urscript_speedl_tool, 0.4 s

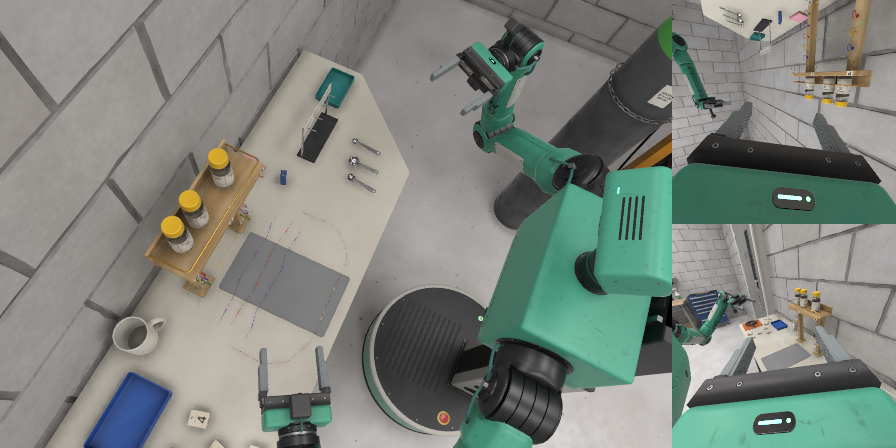R 312 738 620, -80 7 -60, -61 -7 79, 89. L -2 839 95, -11 18 98, -98 -19 -7, 91. Base. Camera 2044, 9 92 39, 100 -9 0

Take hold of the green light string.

speedl(in_tool([0.001, 0.000, 0.001, 0.00, 0.02, 0.00]), a=5) # right
rq_move(74) # right
speedl(in_tool([0.067, 0.024, 0.131, -0.25, 0.23, 0.61]), a=5) # left
rq_move(72) # left
set_base([0.000, 0.000, 0.000])
